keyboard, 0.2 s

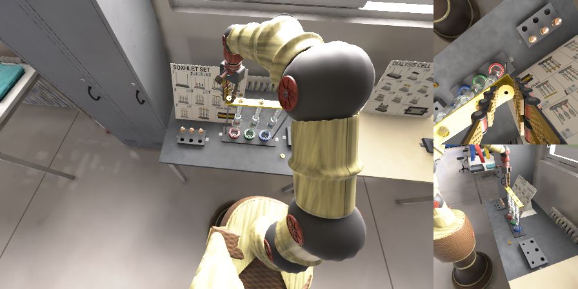R 62 629 537, 0 100 0, -78 0 63, 25. Base. Camera 1736, 0 91 42, 100 0 0

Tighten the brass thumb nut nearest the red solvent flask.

> e25 x9
